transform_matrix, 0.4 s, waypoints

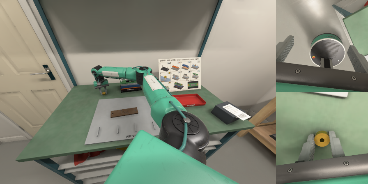R 710 -476 16, -1 0 -100, 54 84 -1, 29. L 670 209 326, 0 0 -100, 0 -100 0, 110. Base. Head -58 36. Camera 102 -75 507, 43 -69 -59, -85 -53 0
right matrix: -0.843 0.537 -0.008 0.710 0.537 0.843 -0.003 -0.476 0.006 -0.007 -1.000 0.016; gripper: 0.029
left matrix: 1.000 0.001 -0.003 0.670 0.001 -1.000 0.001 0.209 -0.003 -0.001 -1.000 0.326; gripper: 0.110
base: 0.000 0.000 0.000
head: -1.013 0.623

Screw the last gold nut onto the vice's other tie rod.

right matrix: -0.887 0.462 -0.010 0.711 0.462 0.887 -0.003 -0.476 0.008 -0.007 -1.000 0.038; gripper: 0.000
left matrix: 1.000 0.001 -0.002 0.671 0.001 -1.000 0.000 0.209 -0.002 0.000 -1.000 0.326
